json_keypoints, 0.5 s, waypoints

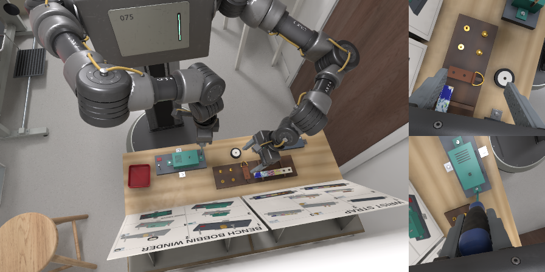R 389 99 195, 1 0 -100, -98 21 -1, 29. L 462 266 95, 1 -42 -91, -100 -2 0, 82. Base. Camera 753 -26 1002, -41 15 -90, 24 97 5
{"right": {"points": [388.1, 98.2, 315.3, 413.0, 93.7, 195.5, 365.2, 103.9, 195.2]}, "left": {"points": [461.3, 316.5, 203.5, 411.0, 264.5, 94.9, 513.4, 266.7, 94.8]}, "base": [0.0, 0.0, 0.000]}

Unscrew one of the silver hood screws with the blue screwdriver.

{"right": {"points": [390.4, 100.1, 310.9, 400.4, 97.7, 190.9, 379.6, 102.9, 191.0]}, "left": {"points": [461.0, 316.5, 203.6, 410.7, 264.5, 95.0, 513.1, 266.6, 94.9]}, "base": [0.0, 0.0, -0.001]}
